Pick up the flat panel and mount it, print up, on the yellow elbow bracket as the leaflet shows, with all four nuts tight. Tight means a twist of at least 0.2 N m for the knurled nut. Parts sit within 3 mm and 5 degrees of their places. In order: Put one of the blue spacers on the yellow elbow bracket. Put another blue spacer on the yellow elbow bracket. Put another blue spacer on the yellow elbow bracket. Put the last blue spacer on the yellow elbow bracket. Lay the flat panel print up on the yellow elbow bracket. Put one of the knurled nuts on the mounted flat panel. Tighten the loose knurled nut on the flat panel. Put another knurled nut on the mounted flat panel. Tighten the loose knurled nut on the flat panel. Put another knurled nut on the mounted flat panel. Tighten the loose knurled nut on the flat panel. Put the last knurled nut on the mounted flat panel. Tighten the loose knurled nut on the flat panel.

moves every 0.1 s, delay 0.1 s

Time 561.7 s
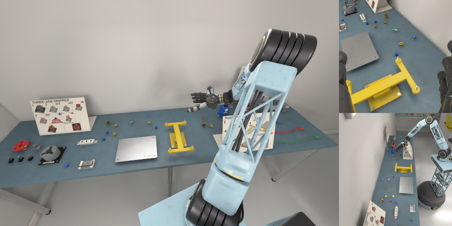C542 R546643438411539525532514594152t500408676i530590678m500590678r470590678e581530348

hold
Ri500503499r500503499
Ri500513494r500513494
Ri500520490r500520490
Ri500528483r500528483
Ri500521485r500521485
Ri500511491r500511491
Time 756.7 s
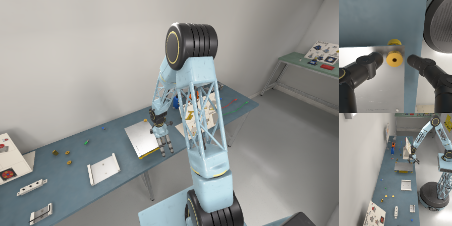C542 R488697398500600500545500411038t500468676i530623658m500530678r470622659e520526352

R500489500i500501499e515495497
R500476500e524489491
R501466500e529485484
R501462499e531485482
R500462500i500502498e531486482
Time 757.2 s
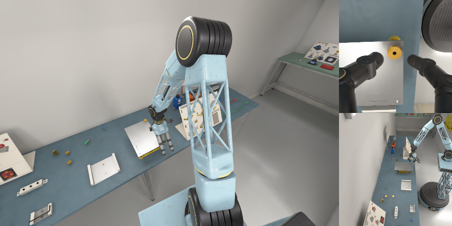C542 R488689398500600500545500411038t500468676i530623658m500530678r470624657e528522349

R500464501e528489484
R500477501e519494490
hold
Ri500503497
R500501500
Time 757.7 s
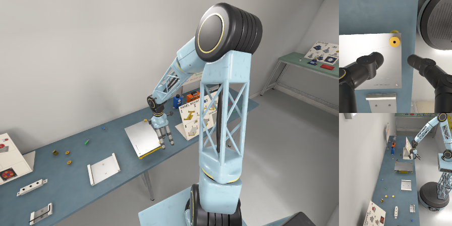C542 R488674398500600500545500411038t500468676i530623659m500530678r470624657e539518342

hold
hold
hold
R501500501501499500500
R502500502501498500500
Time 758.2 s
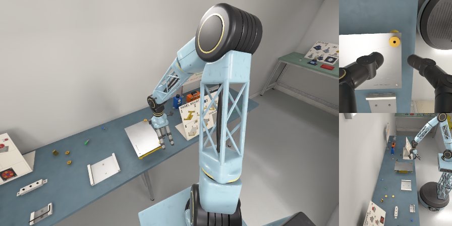C542 R488674398500600500546500411038t500468676i530622659m500530678r470624657e539517342

R504499503502496500500
R506499505503495499500
R508498507505493499500
R509498509506492499500e497495492
R511497510506490499500e497494490
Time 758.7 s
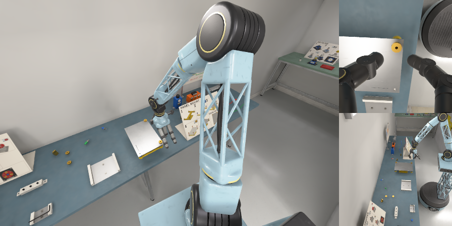C542 R491674401501600506554505416038t500468676i530622659m500530678r470624657e540517340

R512496510507488499500e497494489
R513495511508486498500e498493487
R513493512509485498500e497493486
R514492512509484497500e498493484
R515491512509482497500e498492483
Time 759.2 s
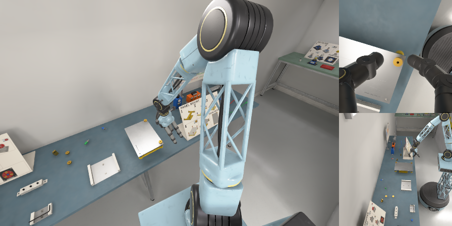C542 R498671407501598521574513435038t500468676i530622659m500530678r470624657e539513333

R516489512510480496500e497492481
R515488511511478496500e497491480
R514487510511477495500e498491479
R513486508511476495500e498491479
R511484507511474494500e497492477
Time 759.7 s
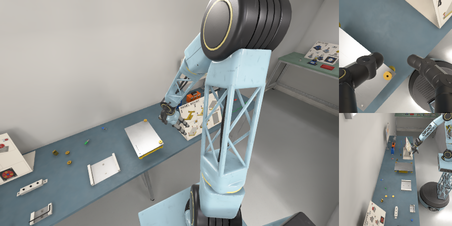C542 R506665413496592538595515472038t500468676i530622659m500530678r470624657e538509323

R509483505511472493500e497492477
R506483503511471492500e498493477
R504483500511470492500e498493478
R500485498510468491500
R495486496510467490500
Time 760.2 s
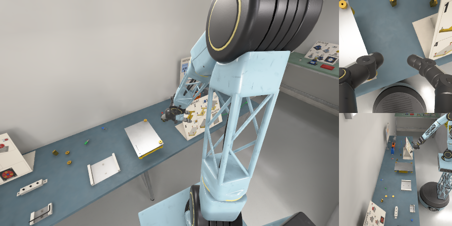C542 R508656414485585550596501527038t500468676i530622659m500530678r470624657e538505312

R492489496509467490500
R488492494508467490500
R486496494508467489500
R483498495507467489500
R480501495506467489500e495502504
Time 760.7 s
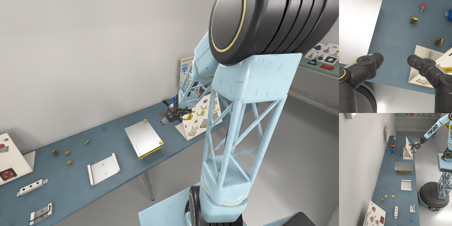C542 R501652412471582550562476575038t500468676i530622659m500530678r470624657e537504308

R479503496506467489500
R479505495506467489500
R480507495506468489500
R481508494506468489500
R481508493505468489500
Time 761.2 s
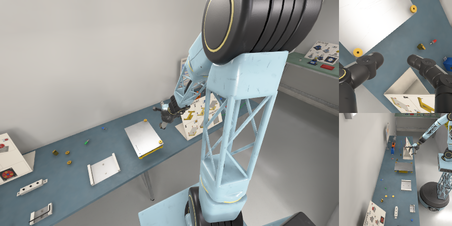C542 R490655409462584539503459591038t500468676i530622659m500530678r470624657e534506313

R483509492505468489500e491503511
R485509491505467489500e490504511
R487510491505468489500e491504511
R490510491505469489500e492504510
R492510491504469490500e492504511
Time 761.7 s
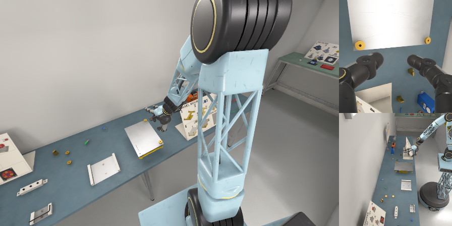C542 R483660404461589524445457571038t500468676i530622659m500530678r470624657e530507319

R493510492504469490500e492504510
R495510492504470490500
R497510492504471490500
R499510493503472491500
R500510494503473491500
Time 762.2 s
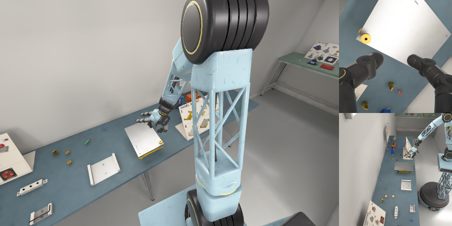C542 R481665399467594513412465532038t500468676i530622659m500530678r470624657e527509323

R501509495502474491500
R502508495502475491500
R503507496502476492500
R504507498502477492500
R504507499501479492500
